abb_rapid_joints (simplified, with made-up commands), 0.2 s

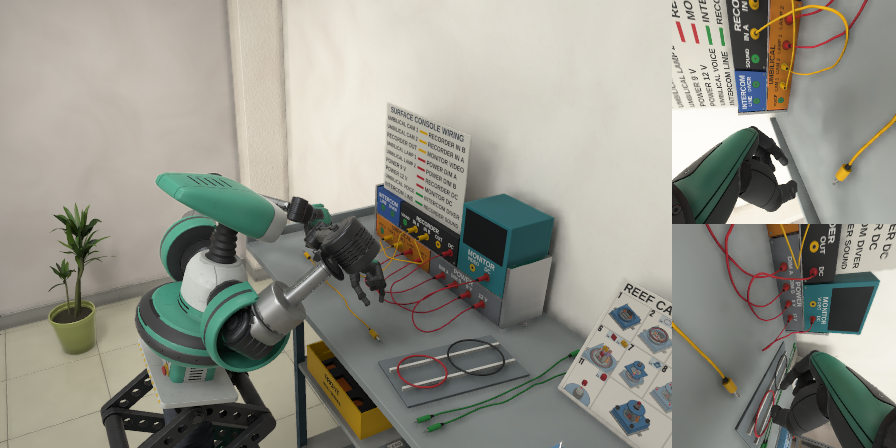R joints 151 18 -117 118 85 -106 74, 461 -130 112, -8 -73 -68, 100 -10 -1, 13, tips 15 27 124, 15 67 125, 6 43 74, -10 40 66, -21 38 59. L joints 130 67 -103 132 46 -103 36, 505 325 109, 4 73 -68, -100 6 0, 12, tips 15 -28 124, 15 -66 125, 7 -43 74, -10 -40 66, -22 -39 60. Torso joints 129. Base. Camera -227 -1228 948, 42 80 -43, 89 -46 0
T_ROB_R: MoveAbsJ [150.9,17.8,-116.7,118.2,85.2,-105.7,74.5], v10, fine, tool0;
T_ROB_R: g_MoveTo 12.9;
T_ROB_R: Set_thumb [14.7,27.0,124.3];
T_ROB_R: Set_index [14.9,66.6,125.3];
T_ROB_R: Set_middle [6.3,43.4,74.4];
T_ROB_R: Set_ring [-9.7,40.4,65.9];
T_ROB_R: Set_little [-21.2,38.5,59.2];
T_ROB_L: MoveAbsJ [130.0,67.2,-102.6,131.6,46.4,-102.6,36.4], v10, fine, tool0;
T_ROB_L: g_MoveTo 12.1;
T_ROB_L: Set_thumb [14.9,-27.6,124.2];
T_ROB_L: Set_index [15.4,-66.5,125.1];
T_ROB_L: Set_middle [6.6,-43.1,73.6];
T_ROB_L: Set_ring [-9.5,-40.1,66.2];
T_ROB_L: Set_little [-21.6,-39.5,59.5];
Set_torso [128.8];
Set_base [0.0,0.0,0.0];

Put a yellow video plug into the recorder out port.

T_ROB_R: MoveAbsJ [148.0,16.5,-118.5,119.6,82.6,-104.8,78.3], v150, fine, tool0;
T_ROB_R: g_MoveTo 12.8;
T_ROB_R: Set_thumb [14.7,26.8,124.2];
T_ROB_R: Set_index [14.5,66.9,125.3];
T_ROB_R: Set_middle [6.1,43.4,74.2];
T_ROB_R: Set_ring [-9.8,40.1,65.6];
T_ROB_R: Set_little [-20.9,38.5,59.3];
T_ROB_L: MoveAbsJ [127.0,69.4,-104.3,134.9,42.7,-102.1,39.2], v150, fine, tool0;
T_ROB_L: g_MoveTo 12.3;
T_ROB_L: Set_thumb [14.9,-27.7,124.2];
T_ROB_L: Set_index [15.2,-66.2,125.1];
T_ROB_L: Set_middle [6.6,-43.1,73.7];
T_ROB_L: Set_ring [-9.5,-40.2,66.3];
T_ROB_L: Set_little [-21.5,-39.5,59.6];
Set_base [0.1,0.0,0.0];
